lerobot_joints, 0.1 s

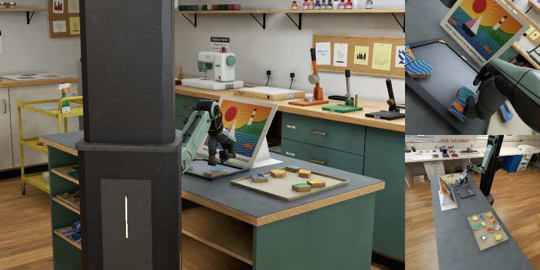R joints 21 10 112 -4 -86 9, 591 -187 46, 1 3 -100, 87 -50 -1, 20, tips 22 28 129, 23 84 131, 8 52 90, -13 48 80. Torso joints 655. Base. Camera -1591 -321 599, 98 9 -20, 9 -100 0
{"j1.pos": 21.0, "j2.pos": 10.3, "j3.pos": 111.9, "j4.pos": -3.5, "j5.pos": -85.7, "j6.pos": 8.5, "grip.pos": 18, "thumb_x.pos": 22.1, "thumb_y.pos": 28.4, "thumb_z.pos": 129.3, "index_x.pos": 22.5, "index_y.pos": 83.5, "index_z.pos": 130.6, "middle_x.pos": 8.1, "middle_y.pos": 52.1, "middle_z.pos": 89.6, "ring_x.pos": -13.3, "ring_y.pos": 48.2, "ring_z.pos": 79.8, "t1.pos": 654.6, "forward.pos": 0.0, "left.pos": 0.0, "turn_left.pos": 0.0}

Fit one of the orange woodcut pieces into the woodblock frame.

{"j1.pos": 21.0, "j2.pos": 11.7, "j3.pos": 112.9, "j4.pos": -6.3, "j5.pos": -88.2, "j6.pos": 13.4, "grip.pos": 25, "thumb_x.pos": 21.1, "thumb_y.pos": 21.4, "thumb_z.pos": 130.3, "index_x.pos": 21.5, "index_y.pos": 90.5, "index_z.pos": 131.6, "middle_x.pos": 8.2, "middle_y.pos": 52.1, "middle_z.pos": 89.7, "ring_x.pos": -13.3, "ring_y.pos": 48.2, "ring_z.pos": 79.9, "t1.pos": 654.6, "forward.pos": 0.0, "left.pos": 0.0, "turn_left.pos": 0.0}
